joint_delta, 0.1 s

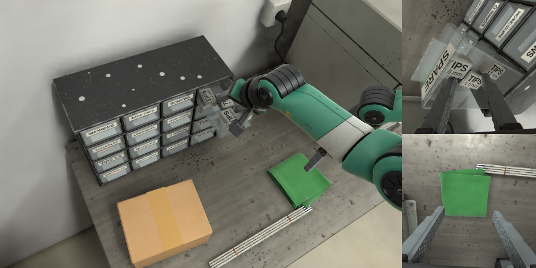R joints -34 43 13 0 -55 34, 335 26 1021, 0 0 -100, 0 100 0, 80. L joints 4 35 45 9 -49 -58, 549 207 1113, 52 -8 -85, 68 65 35, 42. Torso joints 630. Base. Camera 218 547 1692, 41 -34 -84, -49 -87 11

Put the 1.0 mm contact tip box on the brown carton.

L499493510499503484501 B500500500
